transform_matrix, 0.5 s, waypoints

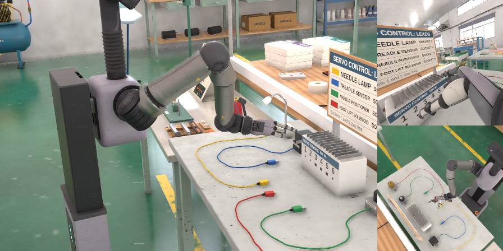R 550 -206 193, 90 11 -43, 22 -95 22, 61, tips 13 -11 103, 13 89 104, 5 36 63, -8 34 55. Base. Camera -332 -1651 820, 33 88 -34, 93 -37 -6
matrix: 0.379 0.224 0.898 0.550 0.296 -0.949 0.112 -0.206 0.877 0.223 -0.426 0.193; gripper: 0.061; thumb: 0.013 -0.011 0.103; index: 0.013 0.089 0.104; middle: 0.005 0.036 0.063; ring: -0.008 0.034 0.055
base: 0.000 0.000 0.000

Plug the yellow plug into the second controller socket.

matrix: 0.816 -0.077 0.573 0.455 -0.063 -0.997 -0.045 -0.192 0.574 0.000 -0.819 0.132; thumb: 0.013 -0.010 0.103; ring: -0.009 0.034 0.055
